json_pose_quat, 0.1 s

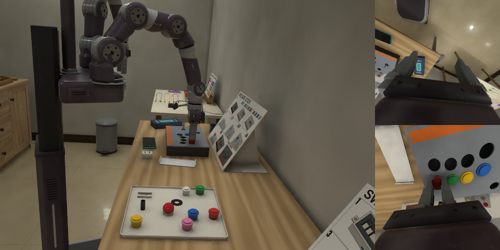R 442 -161 946, 0 0 -100, 34 94 0, 22. L 235 372 1169, 0 0 -100, 0 100 0, 94. Base. Camera -138 -1321 1380, 41 87 -28, 91 -41 7
{"right": {"position": [0.442, -0.161, 0.946], "rotation": [0.001, 0.171, 0.985, 0.001], "gripper": 0.022}, "left": {"position": [0.235, 0.372, 1.169], "rotation": [0.001, 0.000, -1.000, 0.000], "gripper": 0.094}, "base": [0.000, 0.000, 0.000]}

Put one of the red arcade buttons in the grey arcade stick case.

{"right": {"position": [0.443, -0.161, 0.934], "rotation": [0.002, 0.171, 0.985, 0.001], "gripper": 0.000}, "left": {"rotation": [0.000, 0.000, -1.000, -0.001]}}
